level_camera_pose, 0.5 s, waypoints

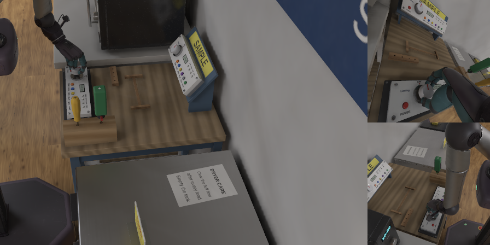R -390 1123 1630, -1 100 0, 92 0 -39, 30, tips 15 24 124, 23 69 125, 6 69 125, -10 43 56, -22 42 51. Base. Camera 1209, 3 65 76, 100 -5 0
R402781658499600500592500461030t500500500i500500500m500500500r500500500l500500500 B500500500

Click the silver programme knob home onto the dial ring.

R402783657500600500592500462015t501527491i498485496m500487495r500499500
